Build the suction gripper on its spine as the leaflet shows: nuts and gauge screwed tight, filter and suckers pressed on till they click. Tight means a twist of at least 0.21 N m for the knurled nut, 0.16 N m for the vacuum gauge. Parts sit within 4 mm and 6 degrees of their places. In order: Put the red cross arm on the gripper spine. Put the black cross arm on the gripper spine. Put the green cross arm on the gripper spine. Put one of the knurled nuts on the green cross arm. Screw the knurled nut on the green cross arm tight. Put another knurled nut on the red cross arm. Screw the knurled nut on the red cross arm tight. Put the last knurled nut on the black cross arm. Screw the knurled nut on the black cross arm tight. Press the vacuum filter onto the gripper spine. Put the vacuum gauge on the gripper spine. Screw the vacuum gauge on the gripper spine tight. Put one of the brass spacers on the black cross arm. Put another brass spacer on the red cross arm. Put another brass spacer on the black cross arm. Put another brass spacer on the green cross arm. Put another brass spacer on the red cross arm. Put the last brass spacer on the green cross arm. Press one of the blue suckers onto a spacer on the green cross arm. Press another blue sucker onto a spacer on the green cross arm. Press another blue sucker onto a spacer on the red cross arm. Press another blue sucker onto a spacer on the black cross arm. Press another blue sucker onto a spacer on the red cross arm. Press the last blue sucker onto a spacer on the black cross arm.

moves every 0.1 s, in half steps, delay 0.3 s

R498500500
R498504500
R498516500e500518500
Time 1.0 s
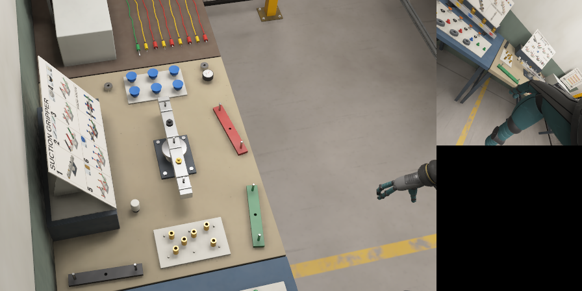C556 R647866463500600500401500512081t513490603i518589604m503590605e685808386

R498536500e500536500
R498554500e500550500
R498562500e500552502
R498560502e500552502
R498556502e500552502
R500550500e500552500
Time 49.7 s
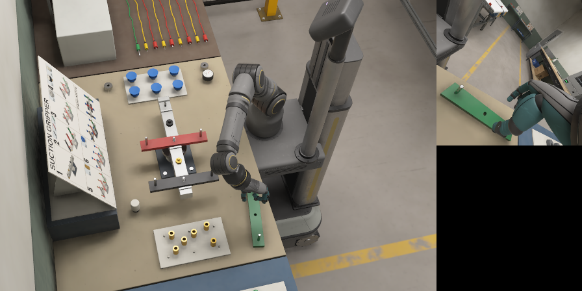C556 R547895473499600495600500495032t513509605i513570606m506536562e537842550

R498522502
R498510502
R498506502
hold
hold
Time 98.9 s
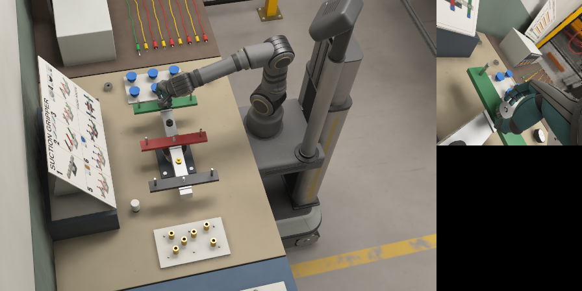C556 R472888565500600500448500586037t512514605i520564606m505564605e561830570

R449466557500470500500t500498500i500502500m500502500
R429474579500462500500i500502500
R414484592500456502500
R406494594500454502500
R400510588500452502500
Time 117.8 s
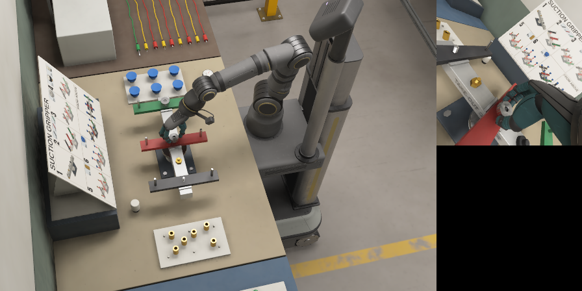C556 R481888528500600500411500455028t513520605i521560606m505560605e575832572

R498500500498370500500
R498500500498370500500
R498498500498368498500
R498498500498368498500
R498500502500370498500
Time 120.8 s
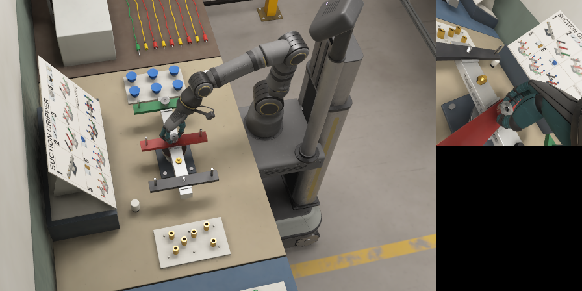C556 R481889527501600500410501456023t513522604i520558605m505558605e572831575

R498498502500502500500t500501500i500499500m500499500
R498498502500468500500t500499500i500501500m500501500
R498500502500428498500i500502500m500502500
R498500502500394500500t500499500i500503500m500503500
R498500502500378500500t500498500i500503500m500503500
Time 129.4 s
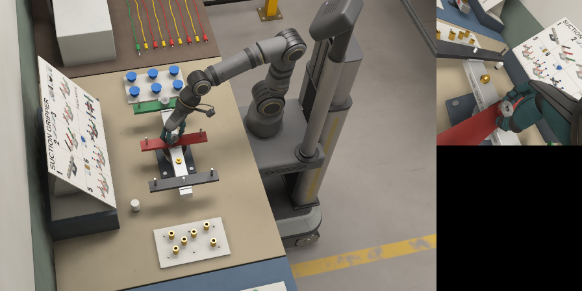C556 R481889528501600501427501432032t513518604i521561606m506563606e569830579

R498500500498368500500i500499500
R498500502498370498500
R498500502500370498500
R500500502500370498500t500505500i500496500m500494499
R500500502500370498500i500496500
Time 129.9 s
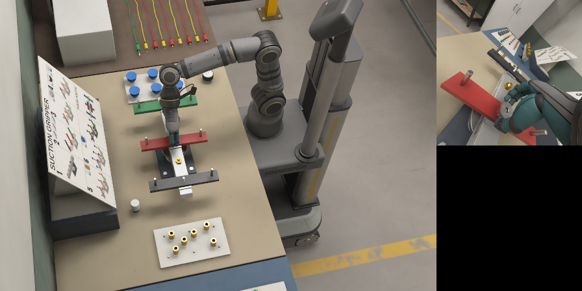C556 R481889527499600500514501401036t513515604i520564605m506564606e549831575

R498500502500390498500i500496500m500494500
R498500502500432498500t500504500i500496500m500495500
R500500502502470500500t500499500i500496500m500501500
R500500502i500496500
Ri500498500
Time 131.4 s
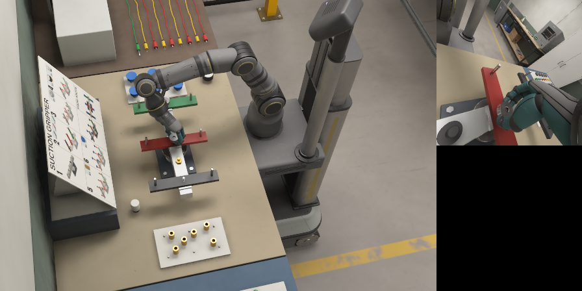C556 R481889527500600501569501427024t512520604i520557605m505557605e534836570

R498498502500632500500
R498500502500632500500
R500500502500630502500
R500498502500628502500
R498498502500626502500
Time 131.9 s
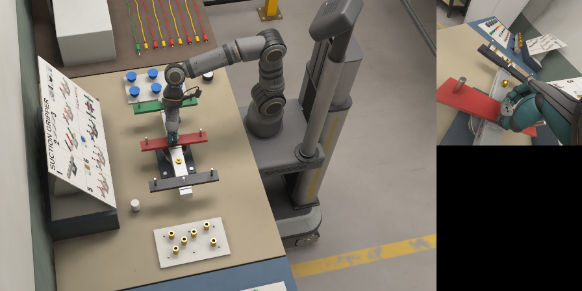C556 R481889527501600500477501403024t512521604i520557605m506557605e557830577

R498498500500628500500e543508453
R498498502502614502500t502509498i499494499m499492497
R498498502502580502500
Rt501506499i499496500m500495499
R498498502500504500500t499501500i500499500m501500500
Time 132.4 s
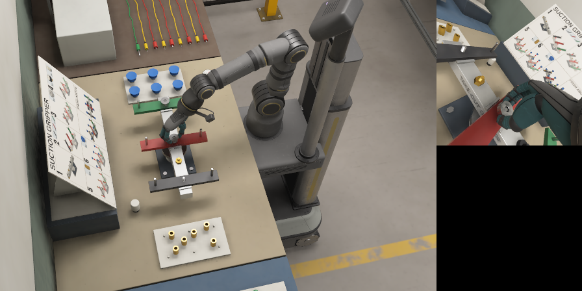C556 R481889527501600499407501463024t512522604i520558605m506558605e573831576

R498500500500472500500t499500500i500501500m501501501
R498500500500432498500t499499500i500502500m500502500
R498500502502398500500t499499500i500502500m500503500
R498500502500378500500t499498500i500503500m500503500
R498500502500372500500t500497500i500503500m500504500
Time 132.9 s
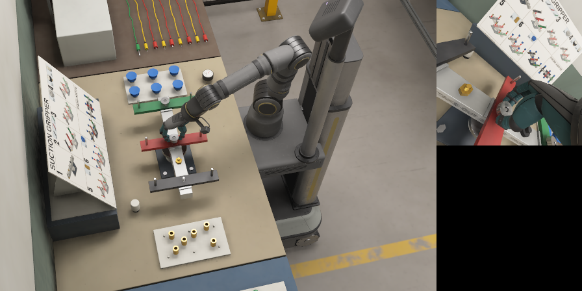C556 R481889527500600499400500492026t513520604i520558605m506559606e574831572

R496498500498370500500t500497500
R496498500498370500500t500497500
R496498500498370500500i500501500
R498500500498370500500
R498500500498368500500m500499500
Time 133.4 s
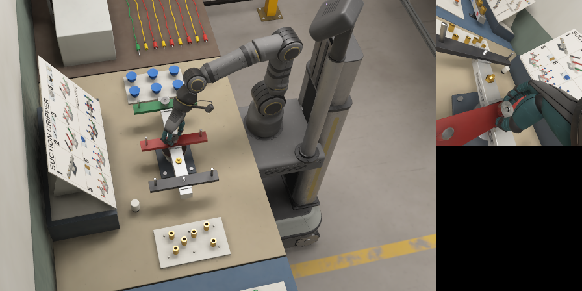C556 R481889528501600501440501420033t512517604i520562605m506564606e566830579

R498500502498368498500
R498500502500370498500
R500500502500370498500t500505500i500495500m500495500
R500500502500370498500i500494500m500494500
R498500502500388498500t500505500i500494500m500494500
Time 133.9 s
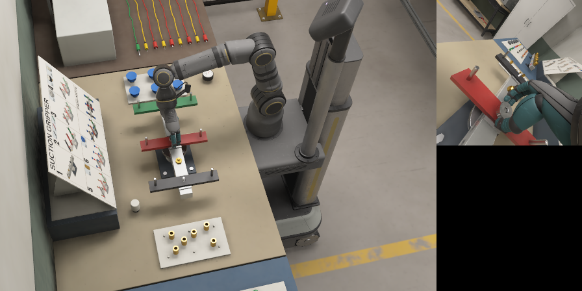C556 R481889527499600500532500405035t512516604i520563605m506564606e544832573

R498500502500428498500t500499500i500494500m500494500
Rt500500499i500498500m500498499
Rt500505499i499497499m500498499
R498500502500498500500t501510498i499495498m499496498
Rt501513498i499493498m499494498
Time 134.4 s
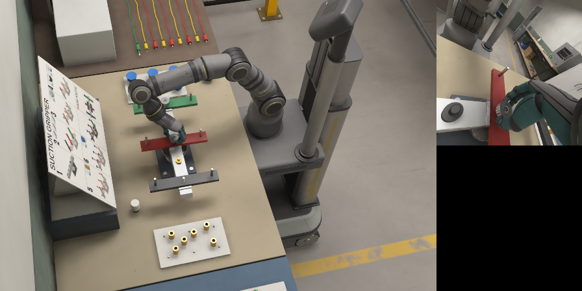C556 R481889527500600500593500462026t513519605i520558606m506557606e527841565

hold
R500498502500506500500t501516496i499490498m500491497
R500498504500518500500t502521493i498488496m500489495
R500498504500540500500t502517495i499490497m500491497
R500500504500572500500
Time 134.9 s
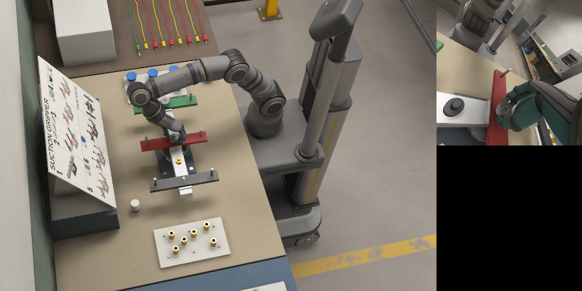C556 R481889527500600500594500466023t512521604i520557605m505556605e526842565

R498498504500602500500t503520494i499489497m500490496
R498498504500618500500t504523492i498488496m499489495
R498498504500624500500t505525491i498487496m499487495
R500498502500626500500
R500498502500626500500
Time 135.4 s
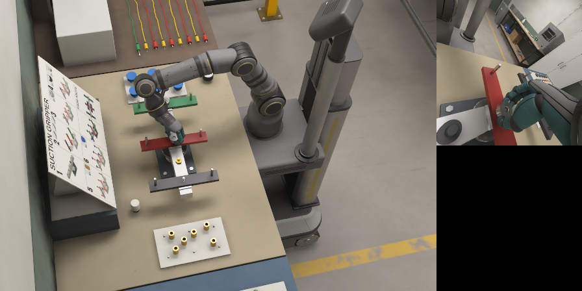C556 R481889527500600500570500429022t511521604i521556605m506556605e532837568

R500500502500626500500
R500500502500618500500
R500498502498600500500
R500498502498582500500
R500498502500572502500
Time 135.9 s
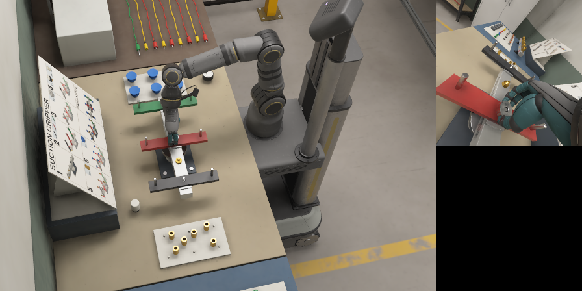C556 R481889527500600501485501401022t511522604i521556605m505556605e553830576

R500500502500568502500
R500500500500566502500
R500498500500566500500t508524491i496486495
R500498500500566500500
R498498502500568500500
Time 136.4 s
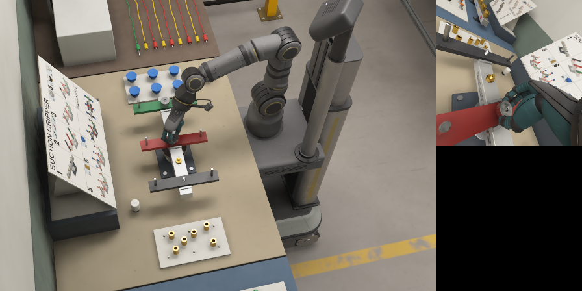C556 R481889528500600500432500427021t509522604i522556605m505556605e566830579

R498498502500568500500
R498498502500562500500t512524491m500487494
R500498502500548502500
R498500502500498500500
R498500502
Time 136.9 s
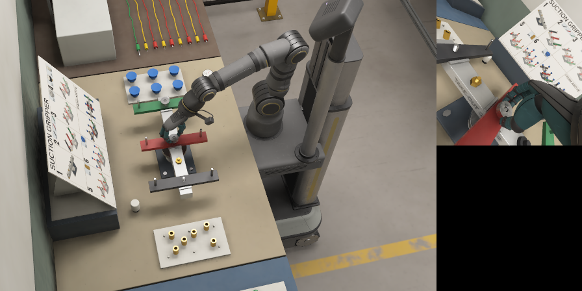C556 R481889528500600500406500467020t506523603i521556605m505555605e572831577

hold
hold
Rt510525490m500489495
hold
R500500498500512500500
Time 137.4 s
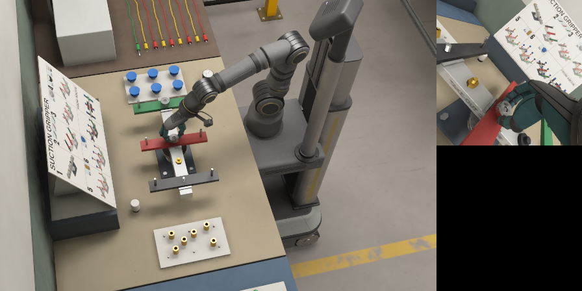C556 R481889528500600500405500470022t511522604i520556605m505555605e572831576

R502500498500526500500
R502500496500538500500
R500498498500542500500
R500498498500534500500
hold
hold
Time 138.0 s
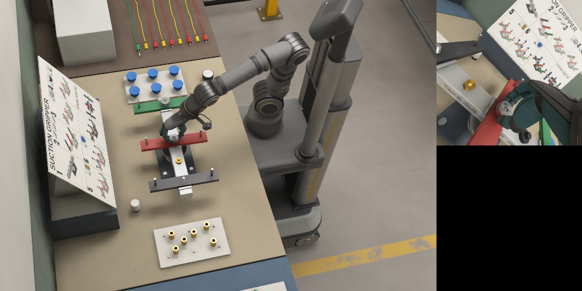C556 R481889528500600500401500484022t511522604i520556605m506556605e573831575

R500500500500504500500
hold
Rt513525491m498486495
Rt512523492i498488496m498488495
R500498500t506511498i499494499m499494498
Rt500499500i500501500m501500500
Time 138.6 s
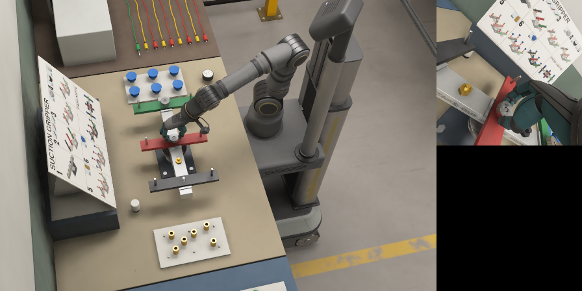C556 R481889527500600500400500495022t509522604i520556605m506557605e572831573

Rt500499500m501501500
R500498500t501499500i500502500m501502500
Rt501498500i500502500m500502500
Rt501496500i500503500m500503500
Rt502494500i500506500m500505499
Rt503496500i500504500m499504499
Rm499502500
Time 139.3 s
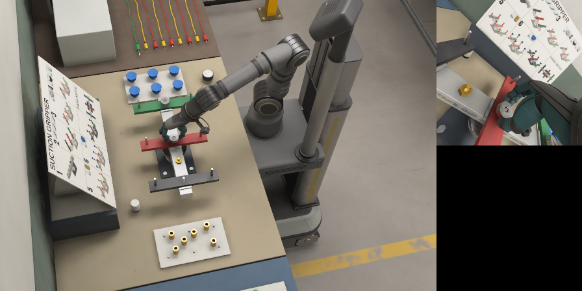C556 R481889527500600500400500496028t509519604i520559605m507560606e572831573

R498492500i500501500
R498474500
R492460506498502500500t501500501
R476454518496506500500
R453460537492512500500t500498500i500502500m500502500
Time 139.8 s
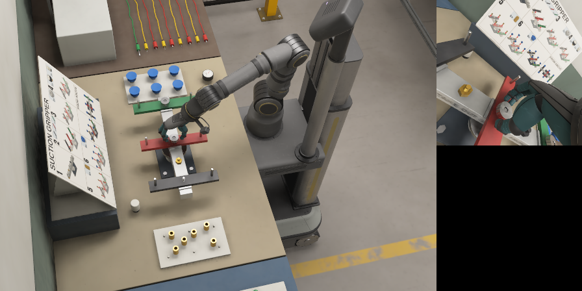C556 R481888527500600500400500496037t512514604i520564605m506564605e572831573

R423472555486522500500t500498500
R403486572480528500500
R391496580478532502500
R389502584478532502500
R387506584478534504500
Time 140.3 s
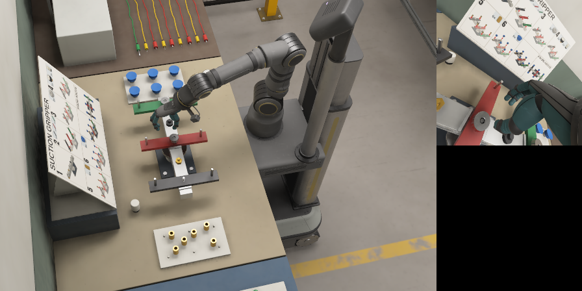C556 R470880535500600493400500507040t512513604i520566605m506566605e567830574

R387508584480534506500
R385510580480532508500
R385510578480532508500
R385510576480532510500
R385510576480534510500
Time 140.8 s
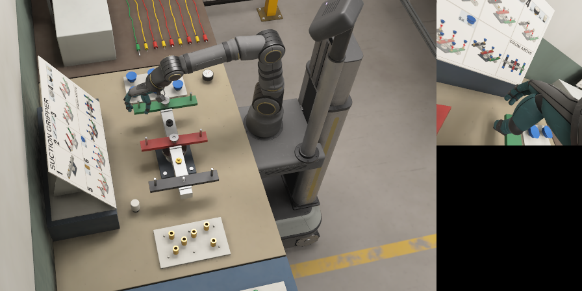C556 R448881550495598479404501529041t512512604i520566605m506566605e554830576

R385512572480534512500
R383512570482534512500
R383514568482532514500
R381514566482532514500
R383518564482532516500
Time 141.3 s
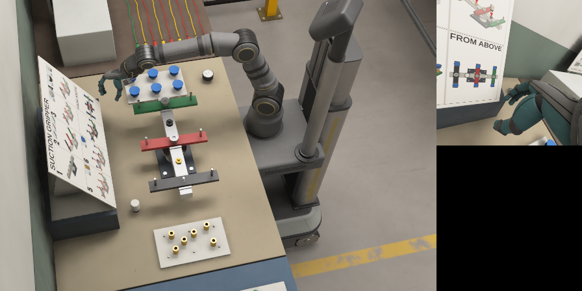C556 R423883566482593467414501551041t512512604i520566605m506566605e535835581

R385528560484532516500
R389542560488530516500
R405560550490524512500
R433582533
R462592517498506506500
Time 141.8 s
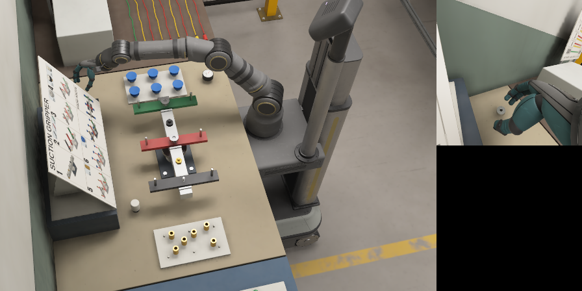C556 R397887580465586462428501570041t512512604i520566605m506566605e515849583

R484588506
R494568500
R500544500
R500522500
R500510500
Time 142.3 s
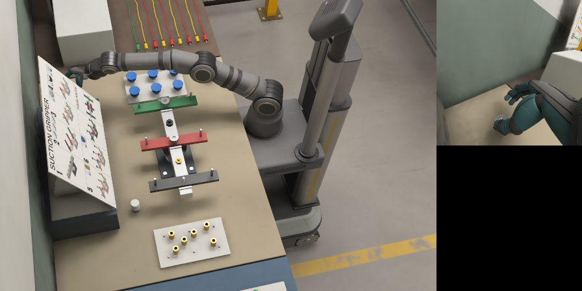C556 R386904586458583463434500575041t512512604i520566605m506566605e503865584

hold
hold
hold
hold
hold
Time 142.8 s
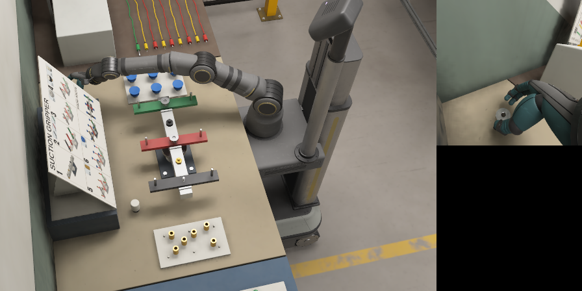C556 R386909586457583463434500575041t512512604i520566605m506566605e503866584

hold
R502498500
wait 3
R500512500
R498524500t500503500i500497500m500497500
R498532500t500506500i500495500m500495500
R498530502i500495500m500495500
R500520502t500505500i500495500m500495500
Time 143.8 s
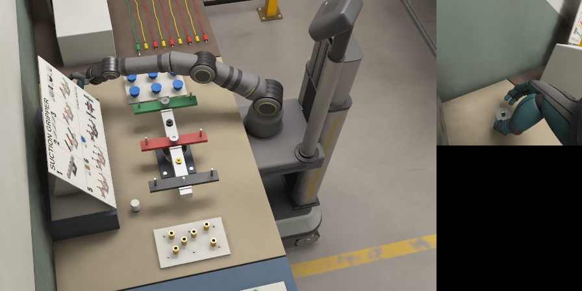C556 R386909586457583463434500575041t512512604i520566605m506566605e503865584

Rt500504500i500495500m500495500
Rt500504500i500495500m500495500
Rt500504500i500497500m500495500
Rt500504499m500498499
Rt501510498i499496499m499496498
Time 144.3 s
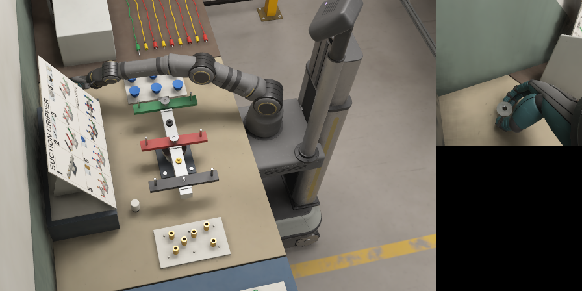C556 R386914586457583463434500575027t513519605i520559605m506559605e502867583

Rt501516496i498493498m499494497
R500496500t501516496i498492498
R500480500t502517495i499491497m500492497
R500456500i499491498
R500420500
R502392500
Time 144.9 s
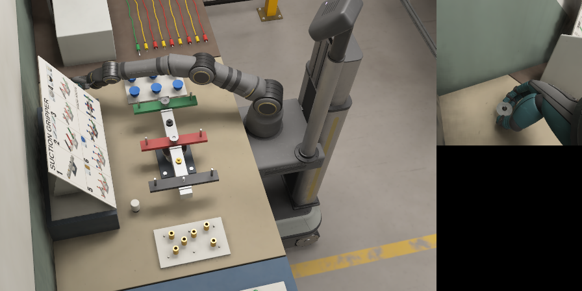C556 R386914586457583463434500575023t512521604i520557605m505557605e502867583

R508374498
R520372490
R544384473e538440497
R569400459
R591422446
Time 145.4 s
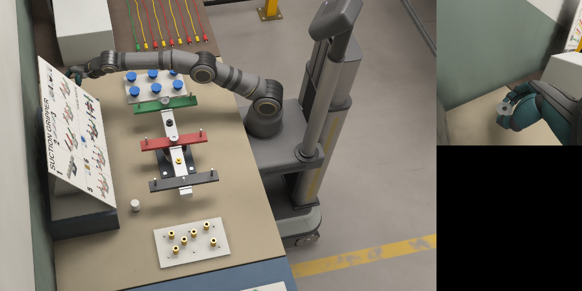C556 R386898586457583463435500576023t513522604i520557606m505557605e503865583

R605440438500498500500
R611456436500488498500t501515496i499490497m500492498
R615466436500476498500
R615474436500464498500
R613478432500458498500
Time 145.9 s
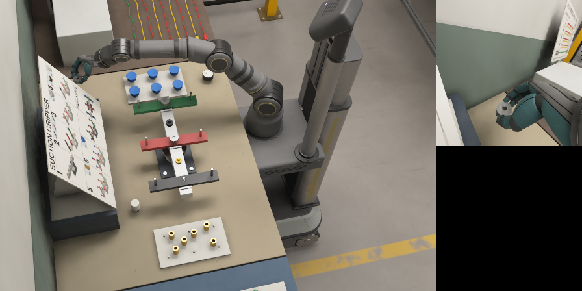C556 R400877577457582463434499575023t513522604i520558606m505557605e518847581

R611482428500454498500
R607482424498452498500
R605484420498452498500
R601486416498452498500
R598488412500452498500
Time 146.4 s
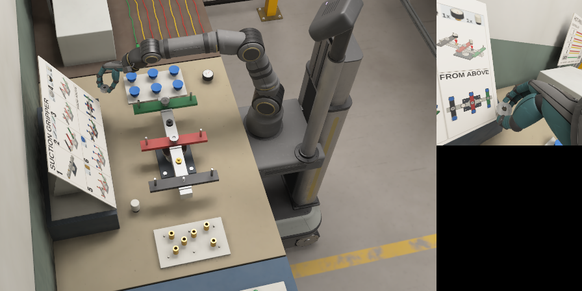C556 R425871563467583454418499558023t512521604i520557605m506556605e541833580

R594488410500452498500
R590490406500452500500
R588492402498452500500
R584494399498452500500
R580494395498452498500
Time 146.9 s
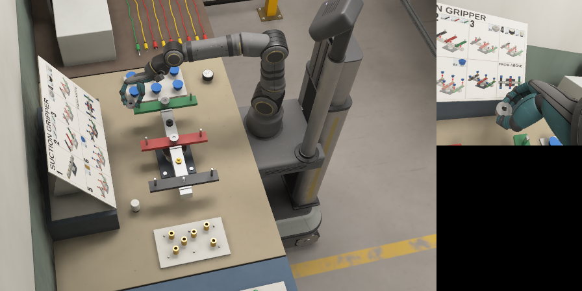C556 R448869544485583446404500526023t512521604i520557605m506556605e558830576

R578496391500452498500
R576498389500452498500
R574502389498452500500
R572506389498452500500
R572512389498452500500
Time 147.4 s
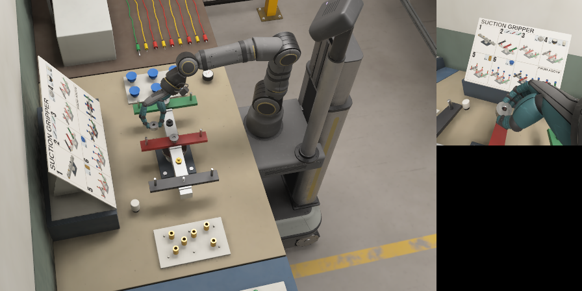C556 R467867522505583444400500492023t512521604i520557605m506556605e566830574

R568518395500454498500
R556532413500460498500
R539544437498466500500
R521556466498474500500
R508560486498480500500
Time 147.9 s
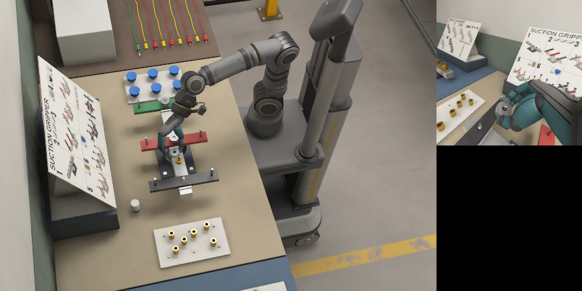C556 R485870496526583450411500455023t512521604i520557605m506556605e562830574

R500546498
R498530502
R498514502500498500500
hold
R498502502
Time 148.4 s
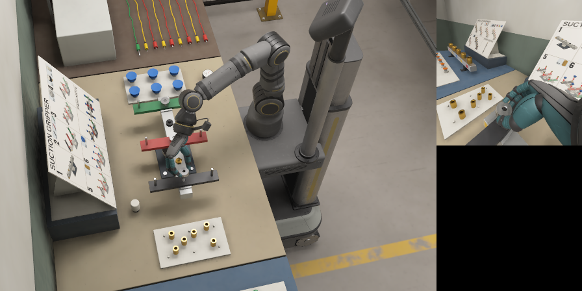C556 R490881490534582454420500441023t512521604i520557605m506556605e556830574

hold
hold
hold
hold
R498500502
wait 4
R500502500506500506500
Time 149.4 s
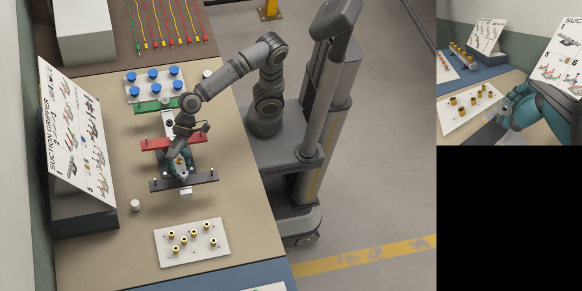C556 R490883490534582455420500440023t512521604i520557605m506556605e556830574

R500504500510500510500
R500504500512500514500
R500506500510500512500
R498508500
R498510502
R498512502
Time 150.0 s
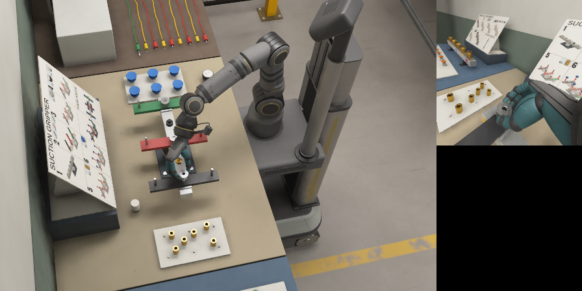C556 R490883490529587459420499440023t512521604i520557605m506556605e556830573

R500512502
R500512500
R500512500
R498512502
R498510502
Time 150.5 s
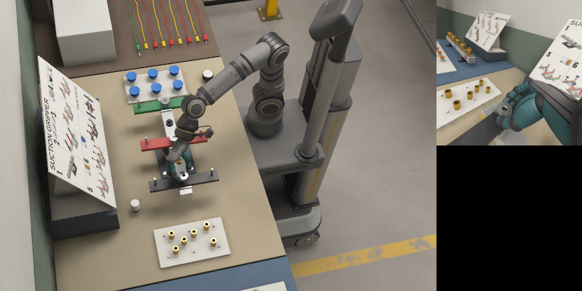C556 R489886490527588461420498440023t512521604i520557605m506556605e556830573

hold
hold
R498502500504500502500t501513497i499494498m499495498
R500500500506498504500t500504499i500498499m500498499
R500500500504486508500t500499500i500501500m500501500
